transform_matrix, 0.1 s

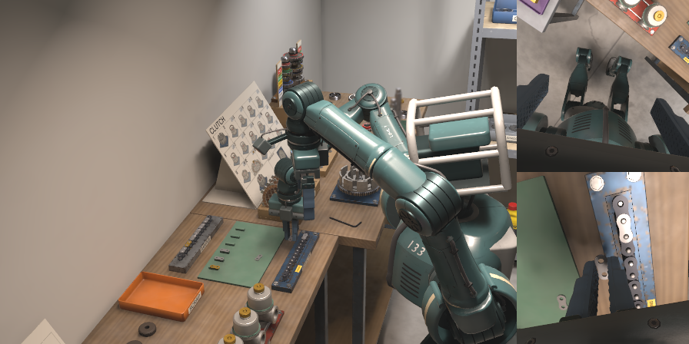R 355 -385 54, 0 0 -100, -92 38 0, 12. L 348 53 441, 0 0 -100, 0 -100 0, 110. Base. Camera 448 1205 1140, -1 -88 -48, -100 4 -6
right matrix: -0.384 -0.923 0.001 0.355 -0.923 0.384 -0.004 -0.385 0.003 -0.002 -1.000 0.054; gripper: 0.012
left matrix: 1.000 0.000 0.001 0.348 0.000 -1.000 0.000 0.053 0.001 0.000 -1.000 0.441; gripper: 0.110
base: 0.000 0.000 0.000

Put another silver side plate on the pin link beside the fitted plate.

right matrix: -0.382 -0.924 0.001 0.354 -0.924 0.382 -0.004 -0.385 0.003 -0.002 -1.000 0.054; gripper: 0.000
